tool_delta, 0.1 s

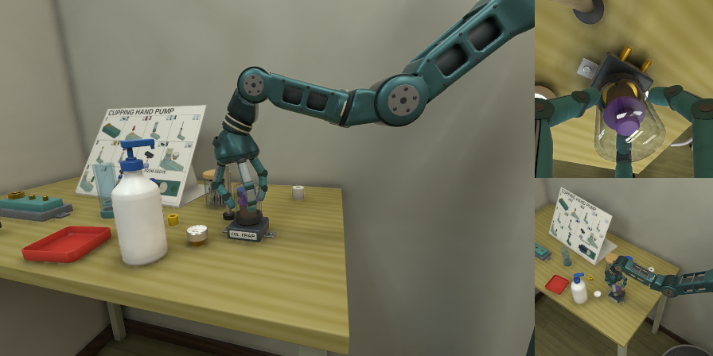R -48 183 520, 17 98 -4, 96 -18 -23, 60, tips 0 -38 152, 33 19 153, -33 19 153. Base. Camera 261, 0 24 97, 100 2 0

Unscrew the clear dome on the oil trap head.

R500501500500498511504t500497499i502501499m498501499 B500500500
